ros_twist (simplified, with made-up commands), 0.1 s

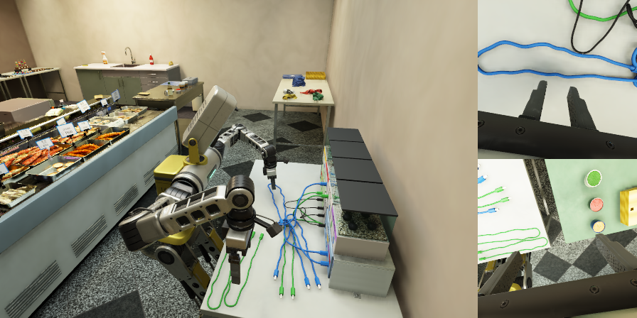R 350 -460 362, 0 0 -100, 0 -100 0, 110. L 340 323 103, 16 2 -99, 16 -99 0, 32. Base. Camera 475 -956 911, -22 87 -45, 97 24 -2

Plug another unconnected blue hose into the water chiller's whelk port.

right_twist: {linear: {x: 0.000, y: 0.000, z: 0.000}, angular: {x: 0.00, y: 0.00, z: 0.00}}
right_gripper: {position: 0.110}
left_twist: {linear: {x: -0.052, y: 0.220, z: -0.030}, angular: {x: -0.05, y: 0.29, z: 0.07}}
left_gripper: {position: 0.032}
cmd_vel: {linear: {x: 0.000, y: 0.000}, angular: {z: 0.00}}
